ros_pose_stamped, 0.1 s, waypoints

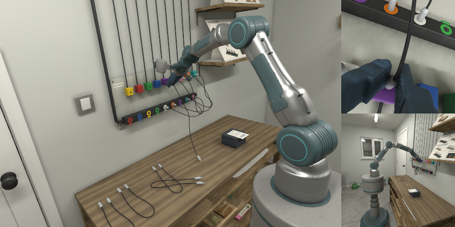R 792 -192 442, 72 -1 -69, 2 100 1, 11. Base. Camera -81 679 716, 67 -66 -35, -72 -69 -9
pose: {position: {x: 0.7920, y: -0.1921, z: 0.4425}, orientation: {x: 0.011, y: 0.920, z: 0.000, w: 0.392}}
gripper: {position: 0.0109}
base: {forward: 0.0000, left: 0.0000, turn_left: 0.000}

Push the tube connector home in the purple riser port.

pose: {position: {x: 0.7984, y: -0.1924, z: 0.4423}, orientation: {x: 0.006, y: 0.920, z: 0.000, w: 0.392}}
gripper: {position: 0.0002}
base: {forward: 0.0001, left: 0.0008, turn_left: 0.000}
